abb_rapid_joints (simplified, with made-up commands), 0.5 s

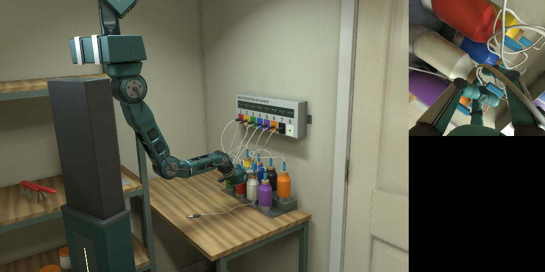R joints 19 15 76 5 -58 -10, 643 -161 148, 94 -18 -28, 28 -5 96, 29, tips 0 29 106, 18 10 152, -17 10 152. Torso joints 796. Base. Camera -727 -948 755, 77 59 -25, 60 -80 -5
MoveAbsJ [18.8,15.1,76.1,5.4,-57.9,-9.6], v10, fine, tool0;
g_MoveTo 29.4;
Set_thumb [0.0,29.2,105.9];
Set_index [17.5,10.1,152.2];
Set_middle [-17.0,9.8,152.4];
Set_torso [796.4];
Set_base [0.0,0.0,0.0];

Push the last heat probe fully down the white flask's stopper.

MoveAbsJ [18.5,18.2,71.5,5.3,-56.6,-9.5], v40, fine, tool0;
g_MoveTo 29.3;
Set_thumb [0.0,29.1,106.0];
Set_index [17.6,9.9,152.3];
Set_middle [-17.2,10.2,151.9];
Set_base [0.1,0.0,0.0];
